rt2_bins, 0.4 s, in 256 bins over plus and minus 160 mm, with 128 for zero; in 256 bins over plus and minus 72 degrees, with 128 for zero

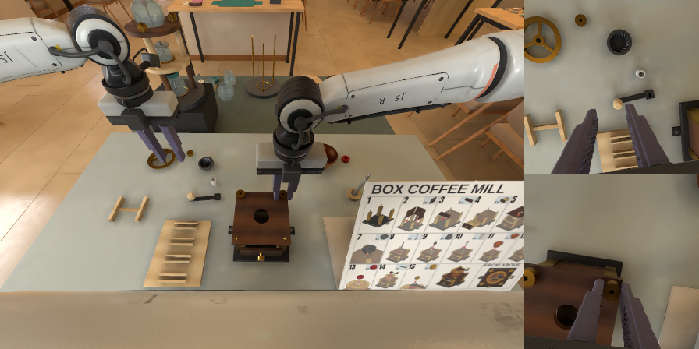R 379 -54 122, 0 0 -100, 1 -100 0, 22. L 461 234 178, 0 0 -100, -1 -100 0, 38. Base. Head 0 54. Camera 143 0 538, 58 0 -81, 0 -100 0

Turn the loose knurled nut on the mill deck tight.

0 128 128 128 128 128 44 254 128 128 128 128 128 128 179 128 128 128 128 128
